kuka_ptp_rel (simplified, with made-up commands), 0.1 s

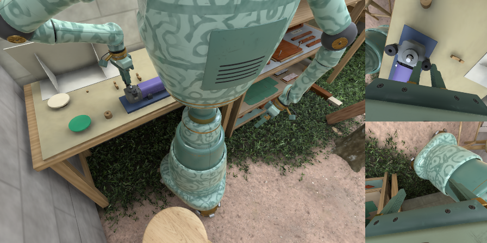R joints -31 40 -36 60 -53 27 -117, -23 -343 644, 11 44 -89, -53 78 32, 110. L joints 42 64 -87 124 69 -82 27, 259 273 879, 0 0 -100, 90 43 0, 24. Torso joints 455. Base. Camera -481 254 1408, 60 -21 -77, -34 -94 -1

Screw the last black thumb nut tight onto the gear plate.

L: PTP_REL {A1 0.61, A2 0.28, A3 -0.92, A4 0.17, A5 -0.57, A6 0.79, A7 -12.06}
L: GRIP(18.8)
